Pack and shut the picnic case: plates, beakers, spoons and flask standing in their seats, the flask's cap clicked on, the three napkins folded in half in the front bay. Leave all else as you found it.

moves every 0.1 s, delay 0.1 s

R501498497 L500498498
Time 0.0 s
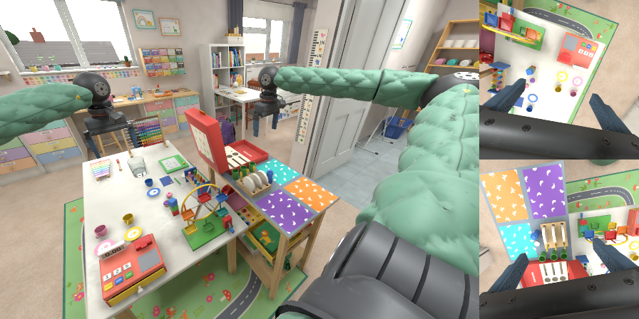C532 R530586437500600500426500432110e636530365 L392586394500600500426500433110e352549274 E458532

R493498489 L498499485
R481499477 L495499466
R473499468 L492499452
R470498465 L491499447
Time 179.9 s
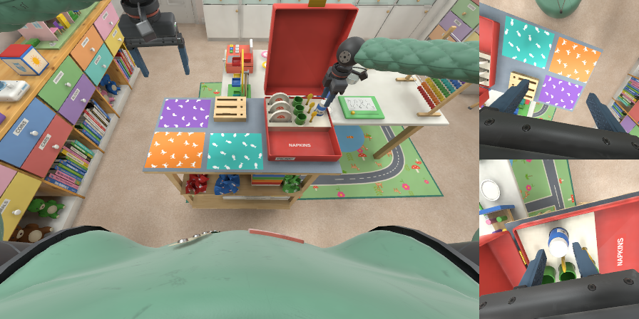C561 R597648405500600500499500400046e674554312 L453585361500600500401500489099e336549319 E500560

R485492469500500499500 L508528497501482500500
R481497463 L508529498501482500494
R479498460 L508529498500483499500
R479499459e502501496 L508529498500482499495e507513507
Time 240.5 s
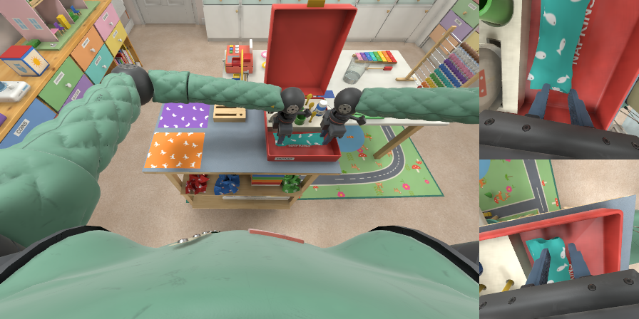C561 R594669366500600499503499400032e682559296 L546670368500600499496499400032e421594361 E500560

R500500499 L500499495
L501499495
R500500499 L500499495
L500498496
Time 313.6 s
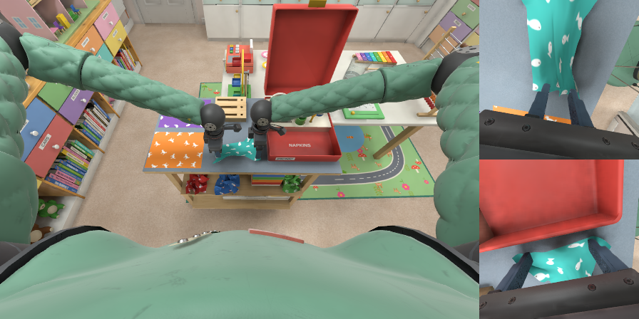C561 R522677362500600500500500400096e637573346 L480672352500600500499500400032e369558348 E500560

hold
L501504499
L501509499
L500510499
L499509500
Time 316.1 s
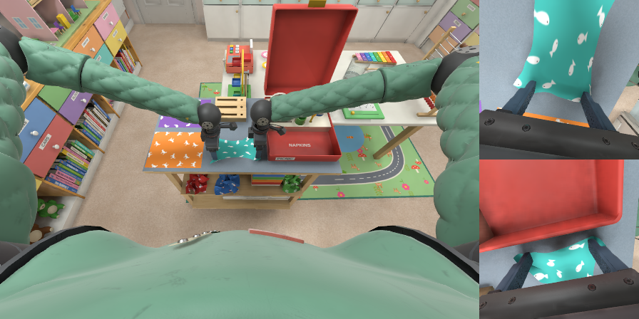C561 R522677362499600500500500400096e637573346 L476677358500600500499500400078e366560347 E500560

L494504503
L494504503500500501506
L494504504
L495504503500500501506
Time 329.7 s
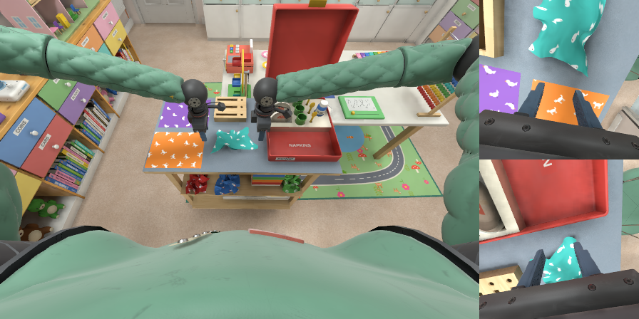C561 R524660367500600500500500400050e641563345 L465662368500600500500500400050e357550339 E500560

hold
R498502499500498500503 L503501498500502500503
R496505499500494500505 L505503498500504500506
R494509499500490500500 L508506497500506500500
R492511500500488501504 L511509496500508500510
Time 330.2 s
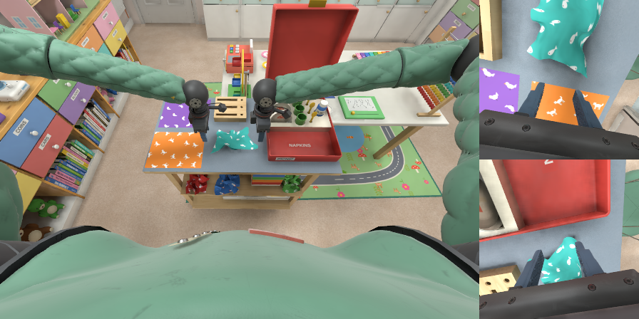C561 R524661367500600500503500400055e640563345 L466663368500600500497500400051e358550340 E500560

R490513500500487501500 L513511495500509500500
R490514500500486500503e484506510 L514511495500509500504
R491513500500486500500e483505510 L513510495500509500500
R491511500500487500500 L511508496501508500500
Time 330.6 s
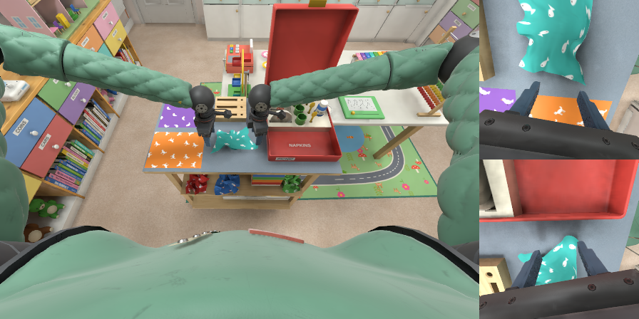C561 R520667367500600500522500403062e635565348 L471668367500600499484499401065e363553344 E500560

R494508499500490500500 L508505497501506500500
R496506498500493500500 L506504497500504500500
R498502499
R499500499 L501499499500501500503
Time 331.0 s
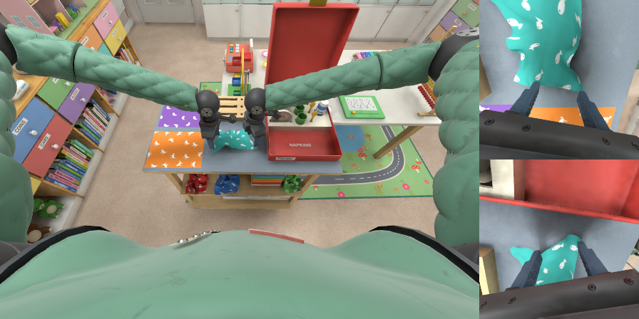C561 R517670367500600499537499407062e632566350 L475670366500600500475500403065e366554346 E500560

L500499499e504498503
Le505500503
hold
hold
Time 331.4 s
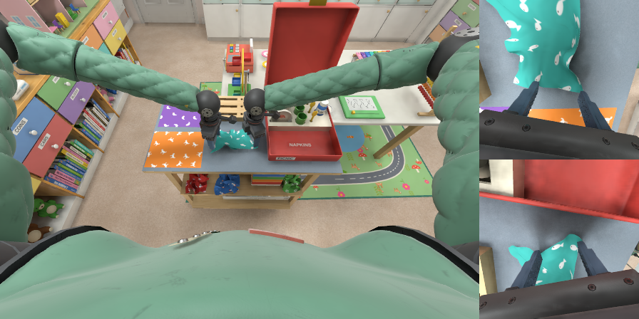C561 R516671367500600499538499407062e631566350 L475671366500600500474500403068e367553347 E500560

hold
hold
R500505500501500500500 L500505499
R500511500 L500511498
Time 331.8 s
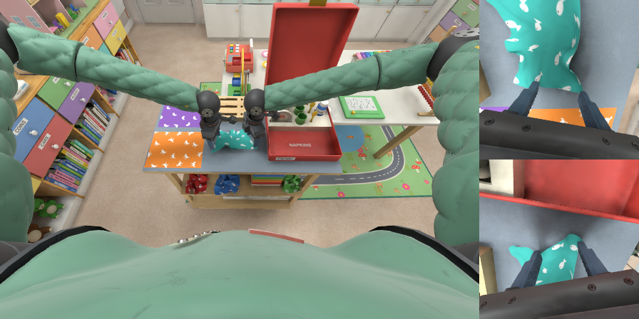C561 R516671368500600500538500407062e631567350 L475671366500600500474500403068e367554347 E500560

R500512500 L500512498
R500509499 L500509499
R500507498 L500507500501499501500
R500505498 L500505499501499501497
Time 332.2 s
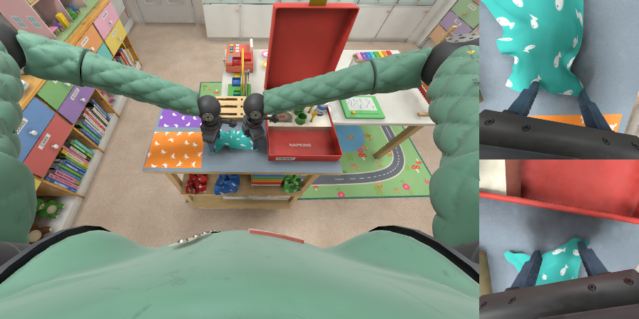C561 R516676368500600500538500407062e631570350 L475676365500600500475500403068e368557347 E500560

R501503499 L500503499500500500500
R501503499500500500503 L500503499
R502503497500502500500 L499503497500499500500
R503503495501504500500 L498503495500497500504
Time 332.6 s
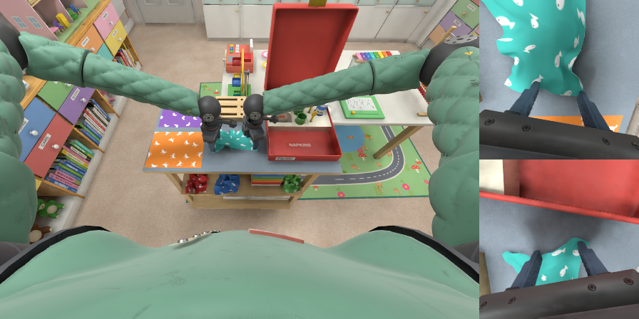C561 R516676368500600500538500407064e630570351 L475676366500600500475500403065e368558348 E500560

R503503493501505500500 L498503494500496500500
R503503492500506500500 L498503493500496500505
R503503492500506500500 L498503493500497501500
R503503493500506500504 L497503493500497501500
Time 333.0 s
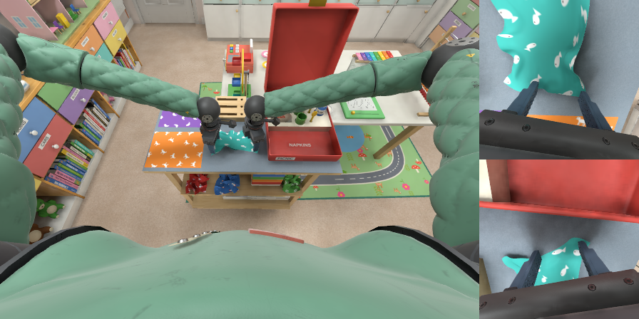C561 R517676366500600500530500405065e632571350 L475676364500600500480500402069e367558347 E500560

R503503493500505500500 L497503493500497500500
R503503493501505500500e501503499 L497503493500497500503
R503503492501505500500 L498503493500497500500
R503503492500505500503 L498503493500497500500
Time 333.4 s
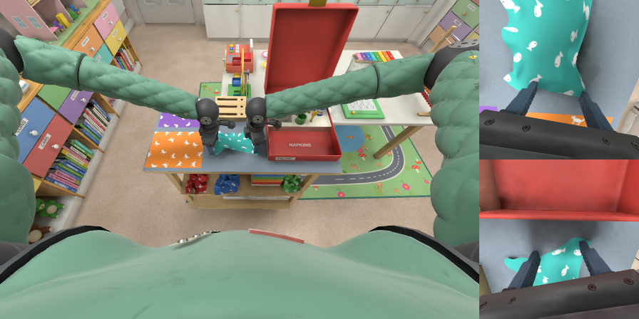C561 R518676364500600500523500403068e633572349 L474676362500600500484500401072e366559346 E500560

R503503492500505500500 L498503493500497501500
R503503493501505500500 L498503494500497501503
R504503493501505500500 L498503494500497500500
R504503493501505500504 L497503493500497500500
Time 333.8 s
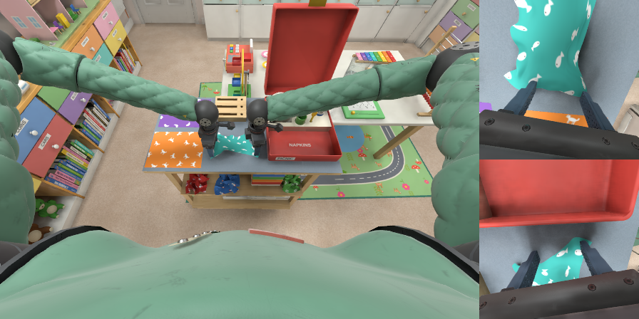C561 R519676362500600500516500401070e634572348 L473676361500600500489500401075e365560345 E500560

R503503493501504500500 L497503493500497501500e500501501
R503503492501504500503 L497503493500497501503
R503503492501504500500 L498503494500497500500
R503503493501504500500 L497503493500497500500
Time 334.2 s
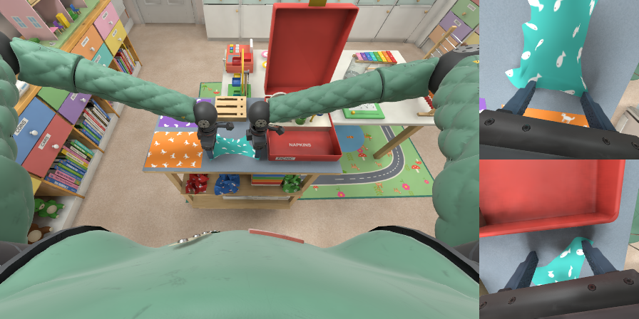C561 R520676359500600500510500400076e636573347 L472676359500600500493500400077e364559345 E500560

R503503493501505500500 L497503493500497501500
R503503493501504500505 L497503493500497501503
R503503493501504500500 L497503494500497500500
R503503493501504500500 L497503494500497500500
